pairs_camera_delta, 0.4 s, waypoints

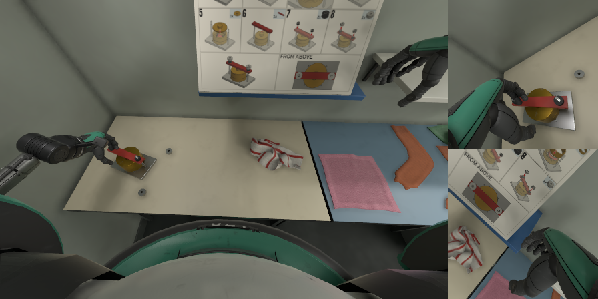R 394 -140 377, -1 55 83, -14 -83 54, 65, tips 15 7 124, 21 86 126, 4 86 125, -13 87 122, -28 89 109. L -409 17 582, 0 55 83, 18 82 -54, 46, tips 15 -16 125, 24 -77 125, 6 -77 125, -10 -41 66, -21 -39 60. Base. Head 2 55. Camera 1430, 0 -55 -83

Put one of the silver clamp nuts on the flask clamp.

R: position x=+0 y=+0 z=+0 thumb thumb_x=+0 thumb_y=+0 thumb_z=+0 index index_x=+0 index_y=+0 index_z=+0 middle middle_x=+0 middle_y=+0 middle_z=+0 ring ring_x=+0 ring_y=+1 ring_z=+0 little little_x=+0 little_y=+0 little_z=+0 | L: position x=+57 y=+96 z=+23 rotation rx=+0.1 ry=-18.7 rz=-28.3 grip=-1 thumb thumb_x=+0 thumb_y=+0 thumb_z=+0 middle middle_x=+0 middle_y=+0 middle_z=+0 little little_x=+0 little_y=-1 little_z=+0 | base forward=+0 left=+0 turn_left=+0.0
